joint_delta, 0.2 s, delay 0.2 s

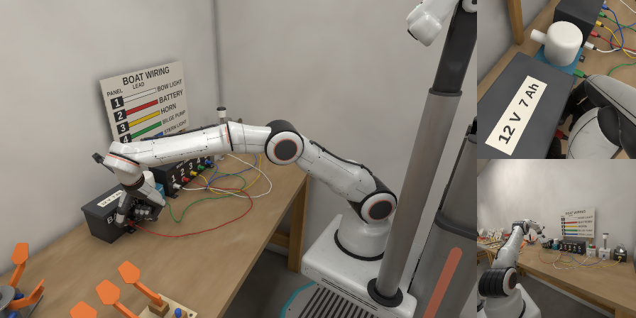R joints -46 47 50 -50 97 105, 643 488 850, 18 41 -89, 19 -91 -38, 11, tips 23 43 154, 25 88 157, 9 63 96, -15 59 85, -32 59 76. Torso joints 346. Base. Camera -109 814 1459, 58 -67 -46, -77 -64 -3

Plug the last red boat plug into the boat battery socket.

R490424573497507505505t500497500i499505500m499499509r500498507l501497508 B500500500
